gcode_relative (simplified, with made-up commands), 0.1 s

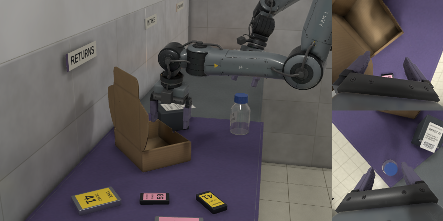R 275 -255 212, 26 24 -94, 86 -49 11, 75. L 476 99 169, 6 -13 -99, -99 14 -8, 93. Base. Camera 205 1306 640, 22 -92 -33, -97 -23 0

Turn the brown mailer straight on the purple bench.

T1 G91 G1 X-6.6 Y14.2 Z-1.6 A1.0 B2.2 C-2.7 S75.0
T2 G91 G1 X0.8 Y-1.6 Z-3.4 A2.6 B-0.9 C-2.4 S54.0
